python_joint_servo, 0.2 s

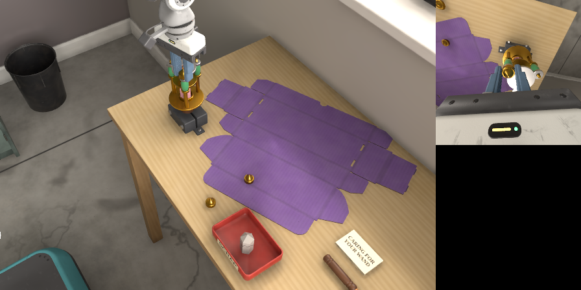R joints 3 39 81 0 59 162, 680 -31 203, 1 0 -100, -27 96 -1, 23. Torso joints 482. Camera 292 -730 926, 36 51 -78, 82 -58 -1
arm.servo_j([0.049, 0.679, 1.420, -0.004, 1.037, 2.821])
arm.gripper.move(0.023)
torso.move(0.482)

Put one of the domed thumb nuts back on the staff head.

arm.servo_j([0.050, 0.679, 1.421, 0.000, 1.035, 2.303])
arm.gripper.move(0.038)
